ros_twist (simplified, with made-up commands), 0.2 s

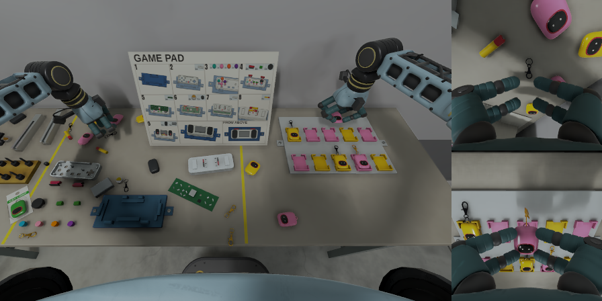R 565 -360 844, 0 0 -100, 1 -100 0, 22, tips 19 -20 108, 19 19 107, -19 17 107, -19 -18 107. L 554 393 813, 9 -15 -99, 85 53 0, 17, tips 18 16 109, 19 -17 109, -19 -16 109, -19 17 109. Base. Head 0 56. Camera 125 0 1319, 56 0 -83, 0 -100 0

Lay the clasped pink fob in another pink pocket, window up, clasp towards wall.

right_twist: {linear: {x: -0.004, y: -0.007, z: -0.087}, angular: {x: 0.01, y: -0.03, z: 0.04}}
right_gripper: {position: 0.007}
right_thumb: {thumb_x: 0.000, thumb_y: 0.000, thumb_z: 0.000}
right_index: {index_x: 0.000, index_y: 0.000, index_z: 0.000}
right_middle: {middle_x: 0.000, middle_y: 0.000, middle_z: 0.000}
right_ring: {ring_x: 0.000, ring_y: 0.000, ring_z: 0.000}
left_twist: {linear: {x: 0.000, y: 0.002, z: -0.001}, angular: {x: 0.00, y: 0.00, z: 0.00}}
left_gripper: {position: 0.017}
left_thumb: {thumb_x: 0.000, thumb_y: 0.000, thumb_z: 0.000}
left_index: {index_x: 0.000, index_y: 0.000, index_z: 0.000}
left_middle: {middle_x: 0.000, middle_y: 0.000, middle_z: 0.000}
left_ring: {ring_x: 0.000, ring_y: 0.000, ring_z: 0.000}
cmd_vel: {linear: {x: 0.000, y: 0.000}, angular: {z: 0.00}}
head: {pan: 0.00, tilt: 0.00}
